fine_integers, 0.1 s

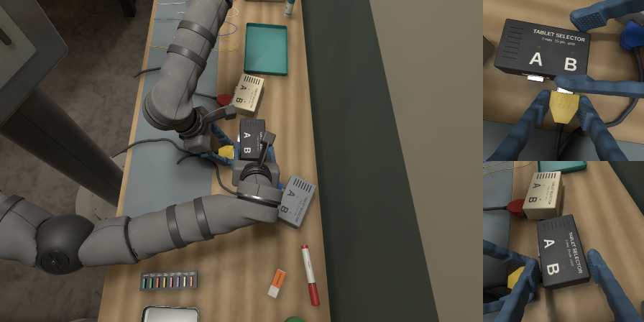R 581 161 903, -24 68 -69, 94 34 1, 69. L 512 137 874, 43 19 -88, 40 -91 0, 38. Camera 638 -146 1583, -10 36 -93, 91 40 6
58112,16051,90267,-13859,-19850,-5975,6887,51234,13692,87401,-28925,-6124,-7202,3826

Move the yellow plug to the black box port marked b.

57843,15959,88781,-13881,-19970,-5755,5505,51356,13706,87386,-28937,-6121,-7204,2541
